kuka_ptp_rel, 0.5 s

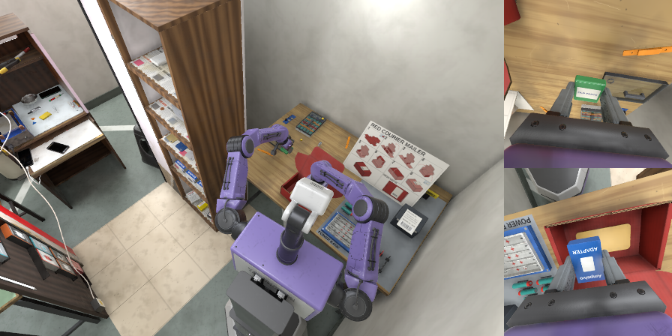R joints 122 -13 42 74 -15 -67 86, 498 71 248, -1 0 -100, 22 98 0, 49. L joints 121 27 17 71 -22 -38 2, 684 331 244, 40 -9 -91, 21 98 0, 49. Torso joints 794. Base. Camera -243 -63 1442, 48 33 -82, 56 -83 0

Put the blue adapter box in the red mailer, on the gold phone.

R: PTP_REL {A1 -9.33, A2 -1.32, A3 -1.42, A4 -3.58, A5 -7.80, A6 4.42, A7 1.16}
R: GRIP(46.8)
L: PTP_REL {A1 -0.07, A2 0.14, A3 0.01, A4 0.04, A5 -0.05, A6 0.13, A7 -0.14}
L: GRIP(47.0)
SET_torso({t1 0.9})
